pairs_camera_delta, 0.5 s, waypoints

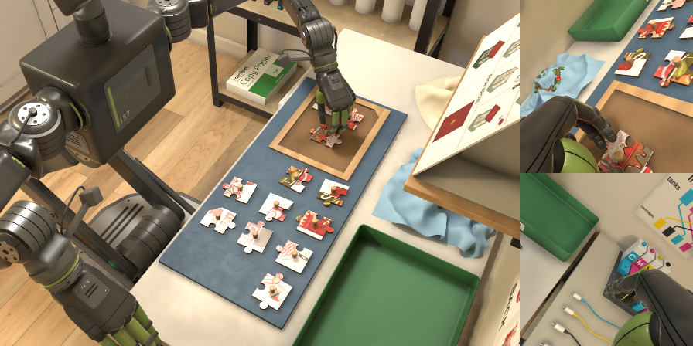R -209 231 823, -1 63 77, 86 39 -32, 96, tips 15 -12 123, 21 106 124, 4 106 125, -13 107 122, -28 104 102. L 170 -120 1344, -2 68 73, -51 -64 58, 26, tips 15 -26 124, 24 -68 125, 6 -67 125, -10 -41 66, -22 -40 59. Base. Camera 1010, 0 -64 -77

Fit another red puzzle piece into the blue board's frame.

L: position x=+6 y=-60 z=+26 rotation rx=+1.9 ry=+8.1 rz=+8.9 grip=+1 thumb thumb_x=+0 thumb_y=+1 thumb_z=+0 index index_x=+0 index_y=+1 index_z=+0 middle middle_x=+0 middle_y=-1 middle_z=+0 ring ring_x=+0 ring_y=+0 ring_z=+0 little little_x=+0 little_y=+0 little_z=-1 | base forward=+0 left=+0 turn_left=+0.0
